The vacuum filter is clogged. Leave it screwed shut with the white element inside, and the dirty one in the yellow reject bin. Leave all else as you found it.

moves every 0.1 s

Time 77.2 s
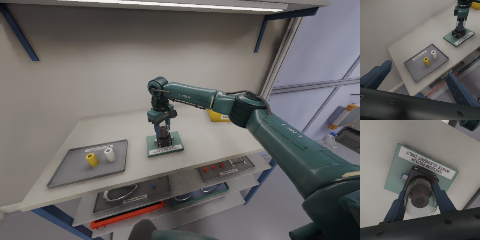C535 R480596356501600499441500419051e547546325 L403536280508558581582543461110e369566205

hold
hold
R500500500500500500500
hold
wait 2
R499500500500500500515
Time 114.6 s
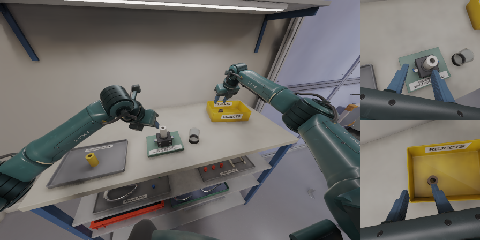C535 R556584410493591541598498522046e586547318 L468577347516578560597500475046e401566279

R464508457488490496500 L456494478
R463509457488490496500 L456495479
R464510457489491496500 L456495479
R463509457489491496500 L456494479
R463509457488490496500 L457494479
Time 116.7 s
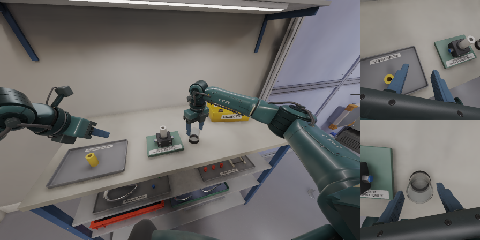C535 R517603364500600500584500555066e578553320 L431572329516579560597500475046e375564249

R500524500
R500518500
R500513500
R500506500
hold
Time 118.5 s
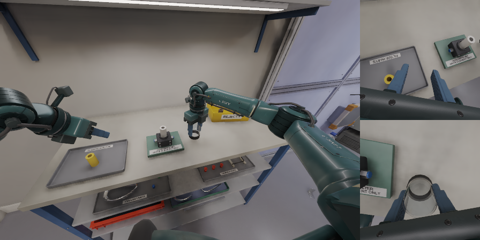C535 R517600364500600500576500565050e578553320 L431572329516579560597500475046e375564249

R499457499500483500500
R497460499500483499500
R492465498500483499500
R485471497499482500500
R476479496500482500500e481481505
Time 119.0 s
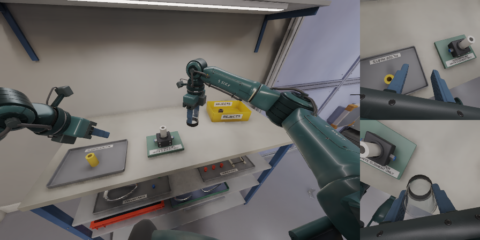C535 R512580363500600500550500587050e574544322 L431572329515579560597500475046e375564249

R468486494500483500500e477481505
R460493492500484500500
R455500491500483500500
R453502491501483500500
R454502491501484500500
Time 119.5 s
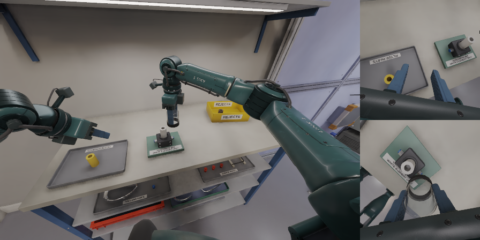C535 R489579358500600500519500598050e556539325 L431573328515579560597500475046e375564249

R463502493500488500500
R475502495500492500500
R488502498500496501500
hold
R500500500
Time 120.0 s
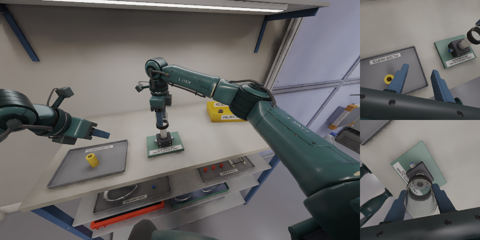C535 R480580357500600500509500600050e546539324 L431572329515579560597500475046e375564249

R500499500500500500500
R500500500
R500505500
R500511500
R501518500
R501523500
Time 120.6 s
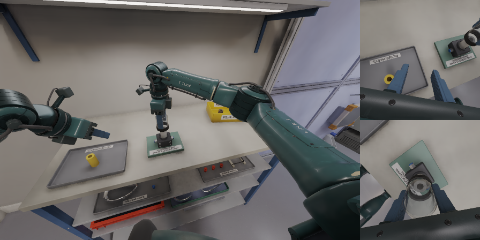C535 R480584356500600500509500600050e546541324 L431573328516579560597500475046e375564249

R500523501
R500519501
R500514500
R500510500
R500506500
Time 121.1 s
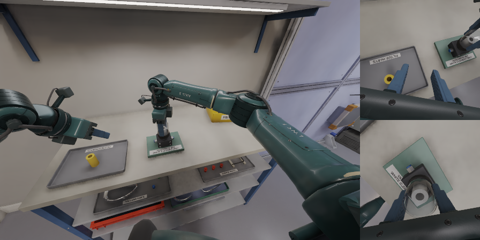C535 R480594356500600500509500600050e547546324 L431573328516579560597500475046e374564249

R500503501
R500502501
hold
hold
R500502501500522500500
R500502501500544500500
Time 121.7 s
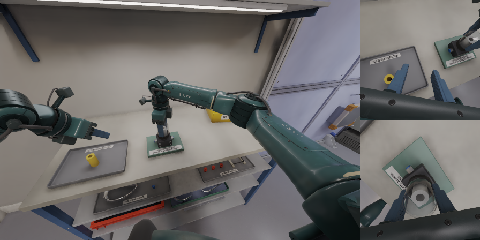C535 R480595356500600500522500598050e547546325 L431572329516579560597500475046e374564249

R500502501500552500500
R500502500500553500500
R500502500500553500500
R500502500500553500500
R500502500500553500500
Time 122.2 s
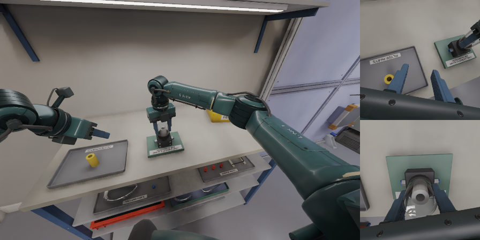C535 R480595356500600500594500535050e547547325 L431573329516579560597500475046e375564249

R500502500500553501500
R500502500500553501500
R500502500500554501500
R500502500500553501500
R500501500500553501500
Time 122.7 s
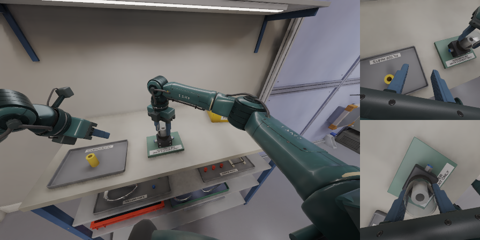C535 R480595356501600500580500440050e547548324 L431573329516579560597500475046e375564249

R500501500500553501500
R500501500500553501500
R500501500500553501500
R500501500500549501500
R500501500500531501500
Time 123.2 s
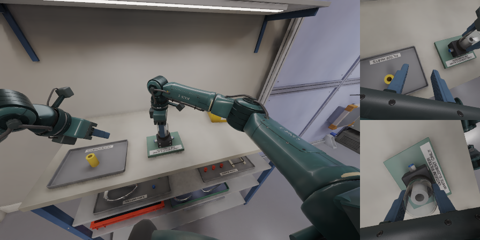C535 R480595356501600500495500400050e546549324 L431573329516579560597500475046e375564249

R500501500500511501500
hold
hold
R500501500500500501514
R500501500500500501512
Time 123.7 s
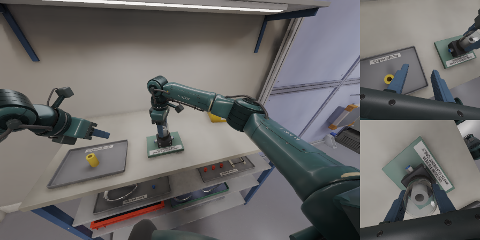C535 R480595356501600500485500401055e546549324 L431573329516579560597500475046e375564249

hold
hold
R499500500500487500500
R500500500500465500500
R500500500501451500500
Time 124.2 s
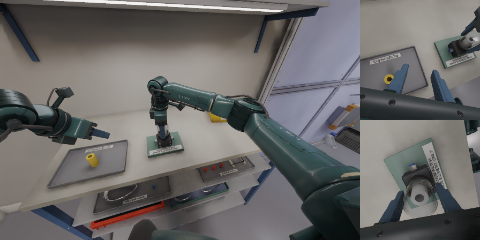C535 R480595356500600500520500402062e546549324 L431573329516579560597500475046e375564249

R500499500501447500500
R500499500500446500500
R500500500500446500500
R500500500500446500500
R500500500500446500500
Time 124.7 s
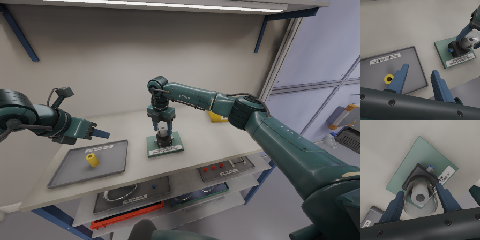C535 R479595356500600500594500467062e547548324 L431572328516579560597500475046e374564249

R500500500501446500500
R500500500501445500500
R500500500500445500500
R500500500500446500500
R500500500500446500500
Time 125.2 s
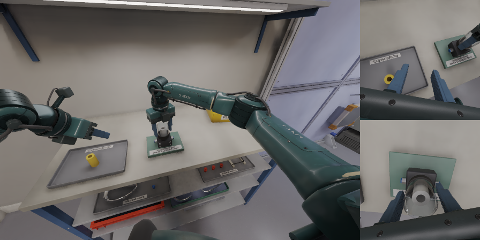C535 R479595356500600500576500565062e547546324 L431573328516579560597500475046e375564249

R500499500500446500500
R500499500501446500500
R500500501501446500500
R500500501500446500500
R500500500500446500500
